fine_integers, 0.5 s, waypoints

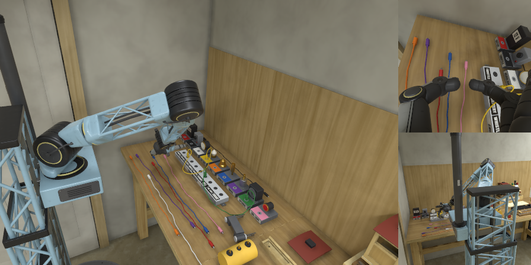R 568 286 125, 22 70 -68, 96 -5 26, 16, tips 0 -21 158, 30 125 157, 0 18 160, -30 124 157. Base. Camera 112 -981 973, 42 77 -47, 89 -46 5
56767,28598,12532,-17854,-18946,-10166,1558,0,-2060,15809,3034,12483,15680,0,1828,15985,-3034,12418,15726,0,0,0

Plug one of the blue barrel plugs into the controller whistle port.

52578,36194,8321,-19088,-16488,-10552,1553,0,-2091,15757,3034,12487,15676,0,1896,16006,-3034,12444,15703,5,0,-1
